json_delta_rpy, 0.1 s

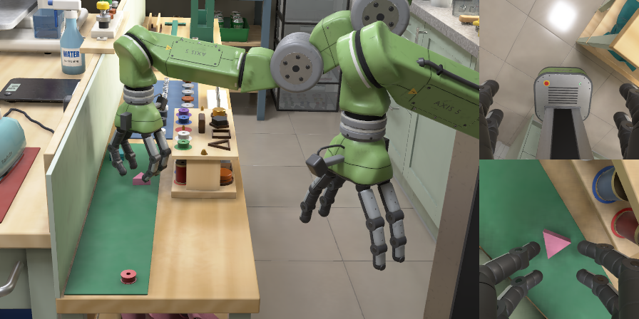R 416 -534 42, 0 0 -100, -45 89 -1, 40, tips 18 -28 147, 18 28 146, -18 28 147, -18 -28 147. L 387 38 162, 0 0 -100, 0 -100 0, 126, tips 18 74 147, 18 -74 147, -18 -74 147, -18 74 147. Base. Camera 1023 625 636, -55 -74 -40, -81 58 4

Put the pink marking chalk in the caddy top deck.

{"right": {"position": {"x": 0.1, "y": -0.1, "z": -3.5}, "grip": 0.31}}
